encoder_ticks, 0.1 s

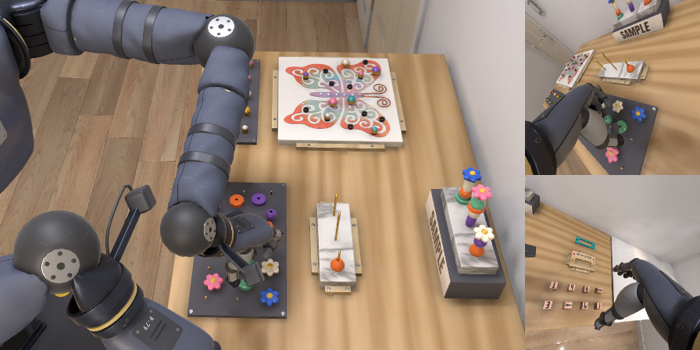R joints 96 45 -76 102 -113 87 -125, 588 -186 243, 0 0 -100, 100 0 0, 96, tips 15 -12 123, 21 106 124, 4 106 125, -13 107 122, -28 104 102. L joints 91 15 -106 92 70 -108 148, 531 104 41, 1 3 -100, -32 -95 -4, 22, tips 17 -21 107, 17 -73 108, 6 -43 74, -10 -40 66, -21 -39 59. Torso joints 622. Camera 782 -426 890, -28 62 -73, 91 41 0
3138,2559,1188,3214,764,3034,631,96,15,-12,123,21,106,124,4,106,125,-13,107,122,-28,104,102,3082,2216,847,3093,2843,818,3729,22,17,-21,107,17,-73,108,6,-43,74,-10,-40,66,-21,-39,59,622

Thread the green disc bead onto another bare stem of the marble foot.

3141,2558,1189,3212,766,3036,629,96,15,-12,123,21,106,124,4,106,125,-13,107,122,-28,104,102,3084,2187,831,3063,2904,809,3814,22,17,-21,107,17,-73,108,6,-43,74,-10,-41,65,-21,-40,59,620
